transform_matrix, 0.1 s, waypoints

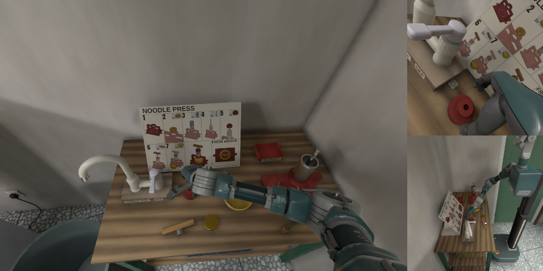R 475 22 858, 0 2 -100, 93 36 0, 77, tips 15 1 124, 24 93 126, 7 93 125, -10 40 66, -21 40 59. Base. Camera 132 -9 1542, 66 -5 -75, -7 -100 0
matrix: -0.357 0.934 -0.004 0.475 0.934 0.357 0.017 0.022 0.017 0.003 -1.000 0.858; gripper: 0.077; thumb: 0.015 0.001 0.124; index: 0.024 0.093 0.126; middle: 0.007 0.093 0.125; ring: -0.010 0.040 0.066; little: -0.021 0.040 0.059
base: 0.000 0.000 0.000

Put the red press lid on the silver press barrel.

matrix: -0.357 0.934 -0.004 0.474 0.934 0.357 0.017 0.021 0.017 0.003 -1.000 0.847; gripper: 0.076; ring: -0.010 0.040 0.067
base: 0.000 0.000 0.001
